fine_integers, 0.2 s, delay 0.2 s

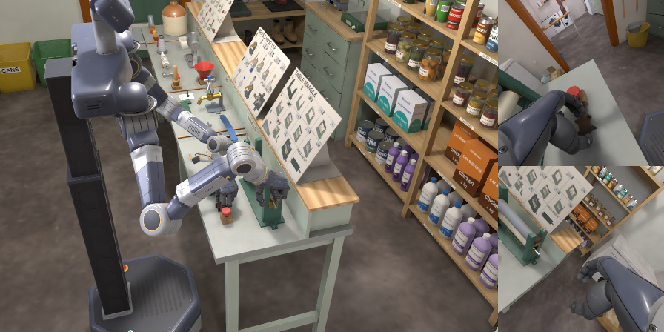R 430 -443 322, 0 0 -100, 97 26 0, 40, tips 15 20 124, 23 74 125, 6 75 125, -10 40 66, -21 39 59. L 358 -104 26, -13 -3 -99, -18 98 0, 42, tips 15 -18 124, 24 -75 125, 6 -75 125, -10 -40 66, -22 -39 60. Base. Camera 45 -1409 1243, 25 75 -61, 96 -29 2
42987,-44257,32215,19138,24899,76,3971,1507,1976,12432,2333,7431,12511,593,7463,12546,-1006,3987,6629,-2108,3944,5937,35833,-10413,2642,2644,-29958,212,4166,1500,-1832,12429,2357,-7504,12547,600,-7493,12532,-993,-4007,6619,-2157,-3925,5965,0,0,0

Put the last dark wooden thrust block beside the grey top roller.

42985,-44267,32210,19135,24895,65,3972,1519,1956,12433,2339,7501,12511,591,7468,12542,-1010,3995,6588,-2161,3940,5936,35837,-10425,2582,2641,-29973,216,2418,1500,-3032,12429,2357,-6304,12547,600,-6293,12532,-997,-4015,6650,-2111,-3919,5893,1,-5,-2
